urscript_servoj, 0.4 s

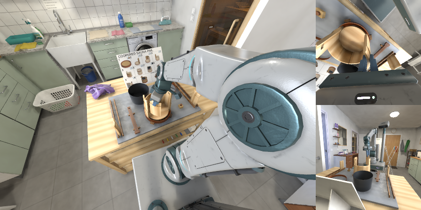R joints -6 -13 -10 136 13 48 -59, 365 21 1093, 17 19 -97, -73 68 0, 9. Torso joints 542. Base. Head -18 51. Camera -4 127 1548, 60 -20 -78, -31 -95 0
servoj([-0.1082, -0.2186, -0.1671, 2.3753, 0.2281, 0.8310, -1.0238])
rq_move(235)
set_torso([0.542])
set_base([0.000, 0.000, 0.0000])
set_head([-0.3166, 0.8888])

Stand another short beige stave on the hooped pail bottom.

servoj([-0.1544, -0.1314, -0.1568, 2.4551, 0.2993, 0.6751, -1.1058])
rq_move(255)
set_base([0.000, 0.000, 0.0003])
